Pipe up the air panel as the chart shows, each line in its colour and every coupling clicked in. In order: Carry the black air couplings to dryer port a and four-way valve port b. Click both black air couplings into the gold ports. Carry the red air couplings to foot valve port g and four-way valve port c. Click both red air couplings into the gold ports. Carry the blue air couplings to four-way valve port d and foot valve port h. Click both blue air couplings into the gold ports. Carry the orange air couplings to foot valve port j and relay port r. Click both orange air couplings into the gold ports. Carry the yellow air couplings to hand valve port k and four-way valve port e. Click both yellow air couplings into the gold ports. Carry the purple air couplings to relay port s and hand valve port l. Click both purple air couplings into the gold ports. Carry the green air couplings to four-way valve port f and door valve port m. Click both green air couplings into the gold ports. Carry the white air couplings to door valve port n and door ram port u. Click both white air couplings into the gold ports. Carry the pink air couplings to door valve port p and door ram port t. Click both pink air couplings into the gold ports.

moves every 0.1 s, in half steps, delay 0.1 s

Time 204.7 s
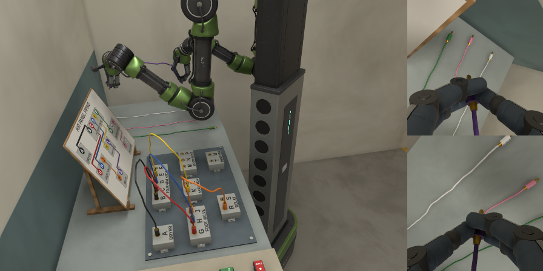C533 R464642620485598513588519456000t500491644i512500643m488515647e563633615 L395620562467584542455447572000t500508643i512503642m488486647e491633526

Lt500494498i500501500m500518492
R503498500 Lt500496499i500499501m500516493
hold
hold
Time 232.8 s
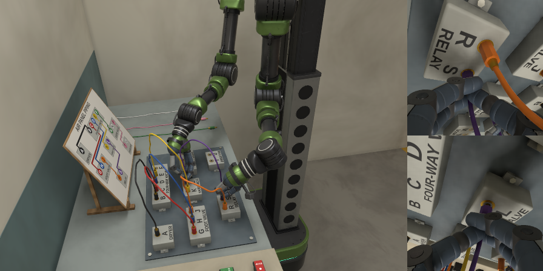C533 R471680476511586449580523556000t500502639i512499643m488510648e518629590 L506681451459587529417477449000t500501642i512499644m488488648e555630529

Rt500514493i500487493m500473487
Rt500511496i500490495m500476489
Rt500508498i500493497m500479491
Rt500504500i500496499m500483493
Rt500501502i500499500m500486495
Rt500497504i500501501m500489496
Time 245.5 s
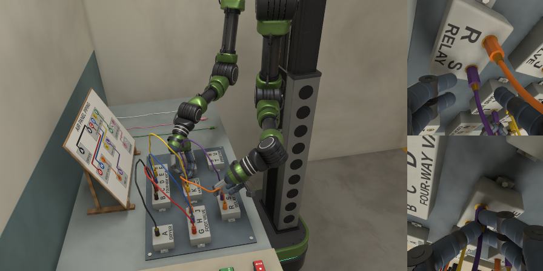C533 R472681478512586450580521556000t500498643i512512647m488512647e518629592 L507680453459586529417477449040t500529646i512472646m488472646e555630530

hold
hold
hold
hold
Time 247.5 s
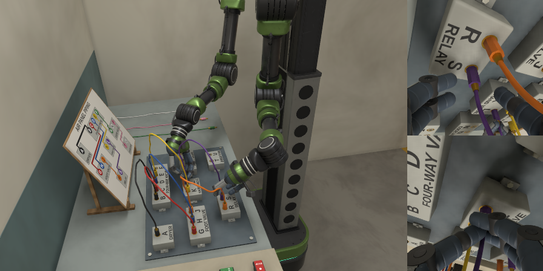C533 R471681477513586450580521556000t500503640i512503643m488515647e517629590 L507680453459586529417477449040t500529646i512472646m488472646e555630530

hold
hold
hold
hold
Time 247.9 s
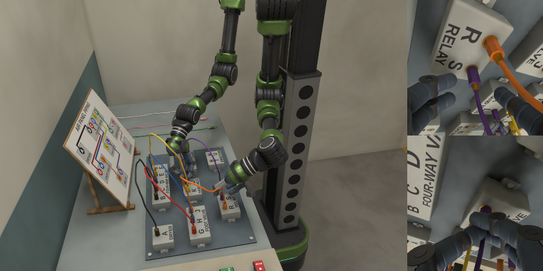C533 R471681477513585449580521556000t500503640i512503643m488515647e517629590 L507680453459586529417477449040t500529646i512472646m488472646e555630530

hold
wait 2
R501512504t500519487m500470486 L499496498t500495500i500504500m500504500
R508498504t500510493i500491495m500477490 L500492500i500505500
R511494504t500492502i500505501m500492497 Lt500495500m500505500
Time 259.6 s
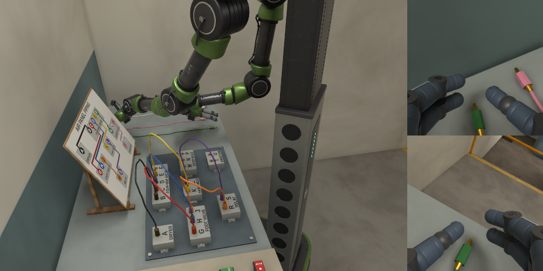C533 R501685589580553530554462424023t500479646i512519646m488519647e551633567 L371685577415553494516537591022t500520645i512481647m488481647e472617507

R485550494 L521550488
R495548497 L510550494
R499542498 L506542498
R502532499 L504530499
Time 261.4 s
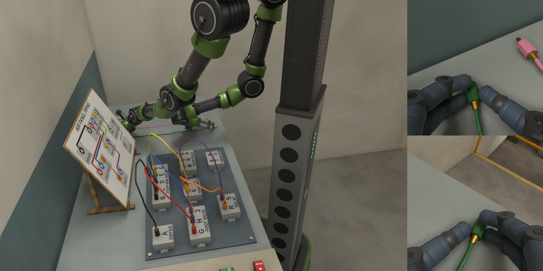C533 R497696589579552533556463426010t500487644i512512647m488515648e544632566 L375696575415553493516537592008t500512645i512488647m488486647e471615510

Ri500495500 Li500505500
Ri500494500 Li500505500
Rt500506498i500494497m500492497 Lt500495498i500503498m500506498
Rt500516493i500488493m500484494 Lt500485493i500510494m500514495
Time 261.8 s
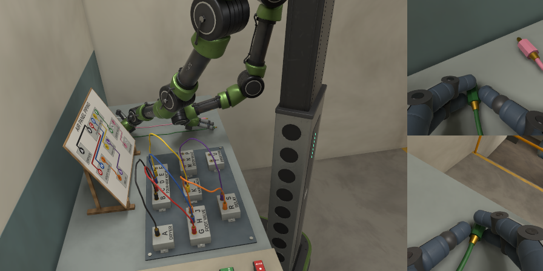C533 R498696588579552533556463426007t500487644i512507647m488516647e544632566 L374696575415553493516537592006t500512645i512493647m488485647e471615510

Rt500523487i500483489m500478490 Lt500476488i500516491m500521492
Rt500520489i500487492m500478490 Lt500477488i500515492m500523490
Rt500517491i500489494m500476489 Lt500480489i500511494m500524489
Lt500482490m500526488
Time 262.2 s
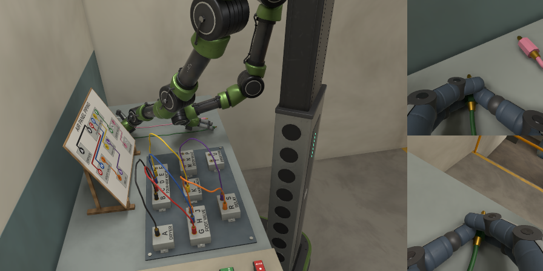C533 R498696588579552532556462426000t500493641i512498642m488515647e544632566 L375696575415553493516537592000t500506643i512501642m488484647e471615510

Rt500516492
Ri500491495
hold
hold
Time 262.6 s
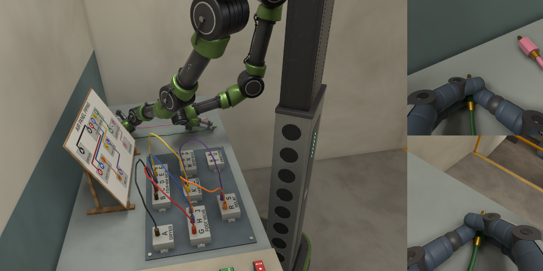C533 R498696588579552532555462426000t500492642i512497642m488515646e544632566 L375696575415553493516537591000t500506643i512501642m488484647e471615510

hold
R502496499 L503494497
R502488499 L506480498m500527487
R500476500500500503500 L509462498500500497500t500485492i500508495m500525488
R497462503499500506500t500511496i500495498m500479491 L513442500502498496500t500490496i500504498m500521491
R498458507496504514500t500505499i500499500m500484494 L520440499505494488500t500496499i500499500m500516493
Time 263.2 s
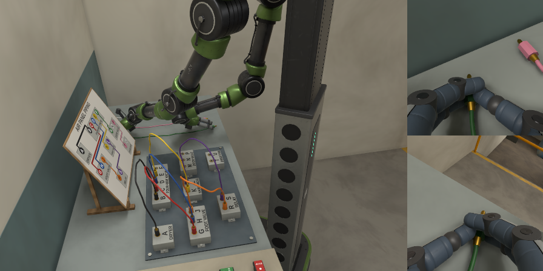C533 R497695588578553532556463426000t500492642i512497642m488515647e545632566 L375693575416554493516537591000t500507643i512501642m488484647e473617508

R501462510489508525500t500502500i500501501m500486495 L526448499511488475500
R504470515485512536500t500504499 L531462500515484464500
R505472519485512541500i500499500 L535472502515480459500i500501500m500515494
R508472519485512544500 L544474505518480456500
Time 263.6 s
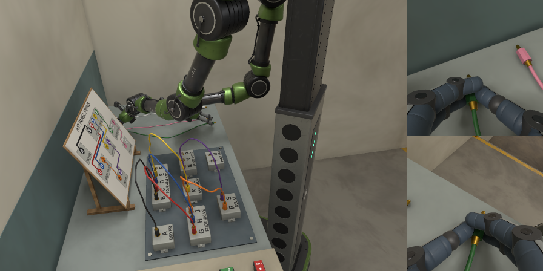C533 R497689590572565526557466425000t500490643i512499643m488514647e551633567 L379686575424565491515530594000t500509644i512499643m488485647e477621504

R511468519485512544500 L550472507518482456500
R514466517483510545500t500507498 L556466508520482455500
R516464513483510545500 L560460510520482455500
R518462509483508545500 L563454510520482455500
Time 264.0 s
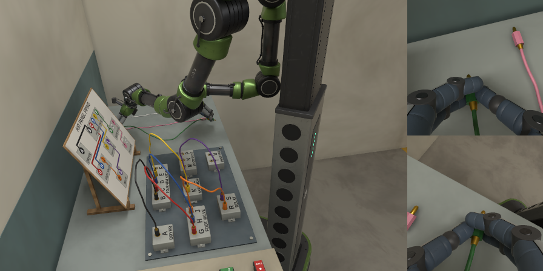C533 R498685593554583515560474424000t500490644i512499643m488514647e563633568 L387682576443582492510517598000t500509644i512499643m488485647e477621503

R519462505483506545500 L566448507520480455500
R517462499485502544500 L568444503521480456500
R515464493485500544500 L570440499519476458500
R511468485485496541500 L570438491518474459500t500491496i500503498m500517493
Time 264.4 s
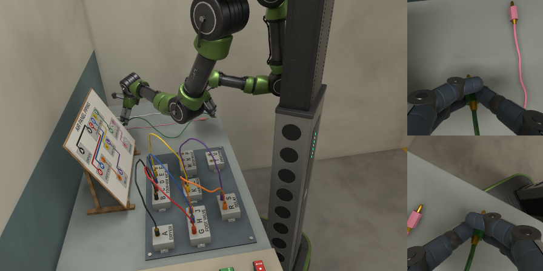C533 R500680594535593506563481424000t500490644i512499644m488514647e577632566 L397675578463593496503506600000t500509644i512499643m488485647e478622501

R506474479484494540500 L570438484518472459500t500488494i500505497m500519492
R497480471484492537500 L569438474516468460500t500485493i500507496m500521491
R486484468484490537500 L569440464515466462500t500483492i500508496m500523490
R479486465486490533500 L566446458512468464500t500482490i500509495m500525488
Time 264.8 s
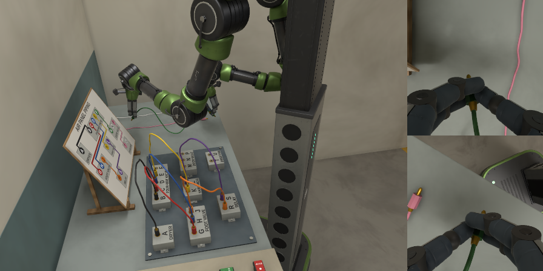C533 R500675590511599497569490428000t500490644i512499644m488514647e589629562 L410665575487599503486496599000t500508644i512501642m488485647e480624498

R473488468489490530500 L561452457508472470500t500481490i500510495m500526487
R477490475492492522500 L547464463506480476500m500527487
R484494484
R494496492 Lt500486493i500505497m500523489
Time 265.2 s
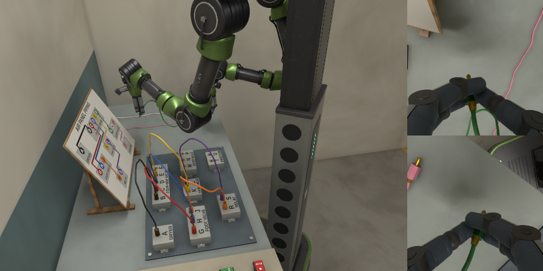C533 R496674586496600492573497432000t500490644i512499644m488514647e595627561 L419658569502600507471494595000t500507643i512502642m488485647e484627493

Lt500492497i500501499m500518492
Rt500507497i500498499m500486494 Lt500495499i500499501m500516494
Lm500516493
hold
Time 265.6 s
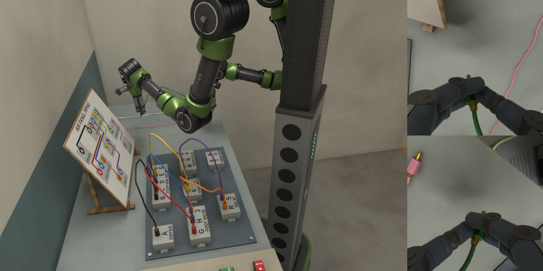C533 R495673585495599491574497433000t500490644i512499643m488514647e595627561 L420657569504600507470494595000t500509645i512501643m488485647e485627492

hold
L503500497t500492496m500514494
hold
hold
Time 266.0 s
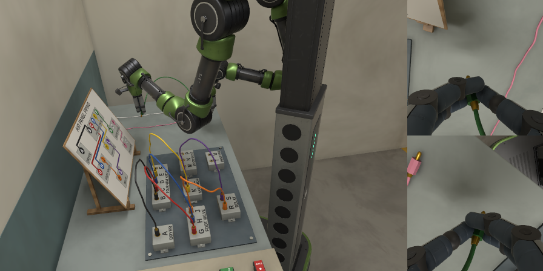C533 R495673585495599491574497433000t500490644i512499643m488514647e595626561 L420657568504600507470494595000t500510645i512501643m488486647e485627492

hold
hold
hold
hold
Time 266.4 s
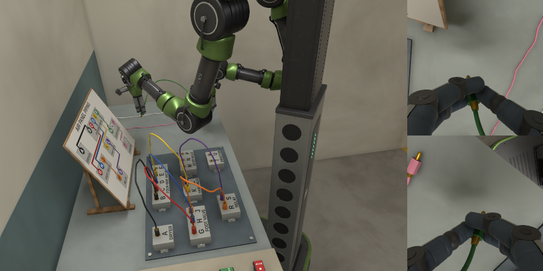C533 R495673585495599491574497433000t500490644i512499643m488514647e595626561 L420657568504600507470494595000t500509645i512501643m488486647e485627492

hold
B501496505
B502489515
B503480527
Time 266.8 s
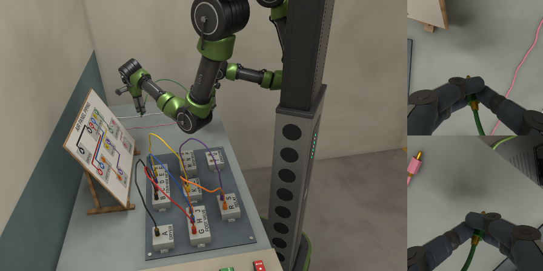C533 R495673585495599491574497433000t500490644i512499643m488514647e595626561 L420657568504600507470494595000t500509645i512501643m488486647e485627492

B504472537
B505465547
B507458556
B509453564
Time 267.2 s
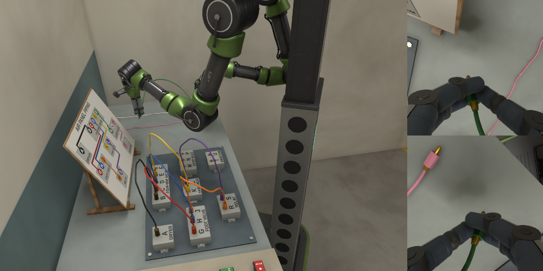C533 R490673590496599491582497442000t500490644i512499643m488514647e593627575 L418657564503600508458494591000t500509645i512501643m488486647e490627496

B510448570
B511445576
L500500500 B512442580
B513440582
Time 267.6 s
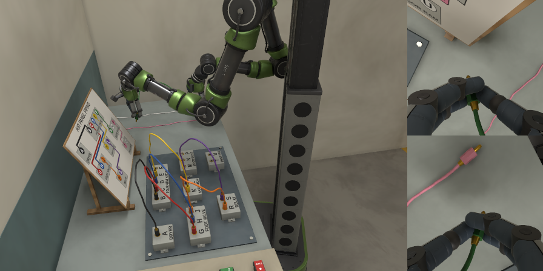C533 R481673597498599490592497461000t500490644i512499643m488514647e585627603 L415657556501600508440494580000t500509645i512501643m488486647e500627504

B512439582
B512440582
B512442580
B511445576
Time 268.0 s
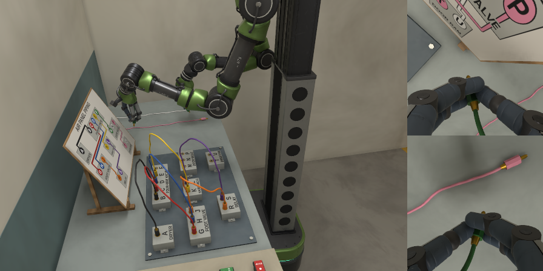C533 R468673602501599490599497483000t500490644i512499643m488514647e568627632 L414657547499600508423494564000t500509645i512501643m488486647e509627517

B510449570
B509454563
B507460555
B505466546
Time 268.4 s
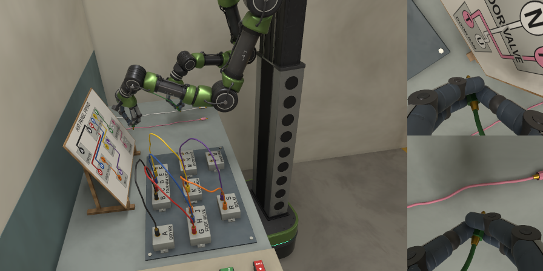C533 R458674604503599490600497501000t500490644i512499643m488514647e547627654 L414657541498600508413494549000t500509645i512501643m488486647e514627529

B504473536
B503481525
B502490514
hold
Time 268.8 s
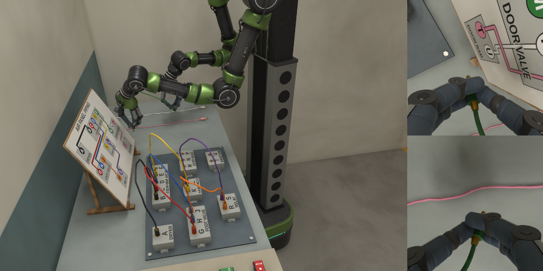C533 R451674605504599490599497513000t500490644i512499643m488514647e535627664 L415657536497600508408494539000t500509645i512501643m488486647e516627536

hold
hold
hold
hold
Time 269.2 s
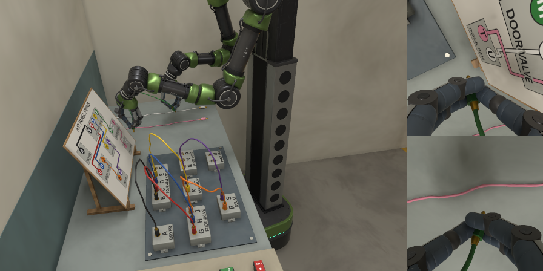C533 R451673604504599491599497513000t500490644i512499643m488514647e534626665 L416657535497600508408494538000t500509645i512501643m488486647e516627536

hold
hold
hold
hold
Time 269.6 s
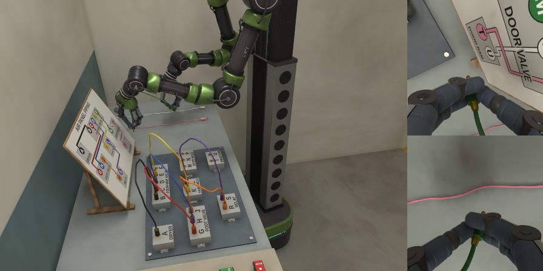C533 R451674604504599490599497513000t500490644i512499643m488514647e534626665 L415657536497600508408494538000t500509645i512501643m488486647e516627536

R499496483494498502500 L524508485505494503500
R493492464488496505500 L547520472512488505500
R487490435481492505500 L576532454520478509500
R482488413475488508500 L599538444526472512500
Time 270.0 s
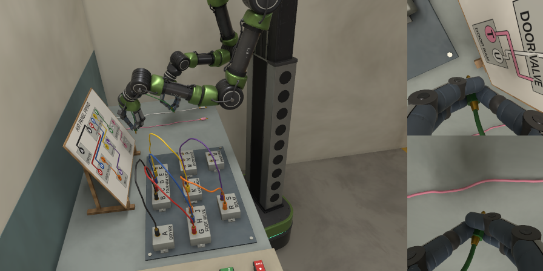C533 R451673602503599488599499514000t500490644i512499643m488514647e534627665 L418659534496599510407492536000t500509645i512501643m488486647e519628536

R480490392471484509500 L615540441529466513500
R478490380471482509500 L623540441527464511500
R478494370472482507500t500508497i500497498m500484493 L621536448526464509500
R478496367474482506500 L613532455525464508500
